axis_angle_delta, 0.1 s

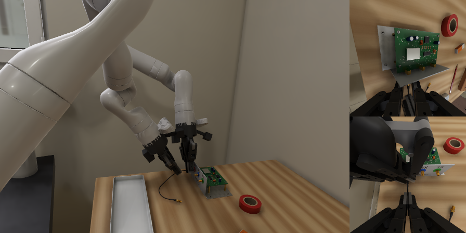R 551 -74 52, 57 -13 -81, -22 -98 0, 1. L 604 -77 52, -9 -47 -88, -16 -86 48, 16. Camera 237 -654 425, 44 85 -28, 89 -45 5

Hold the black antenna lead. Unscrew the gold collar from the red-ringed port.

right position: 0.0 0.0 0.0; rotation: 0.50 -0.43 0.75 0.1; gripper: 0.0
left position: 0.0 -0.5 0.2; rotation: 0.98 -0.19 0.00 14.8
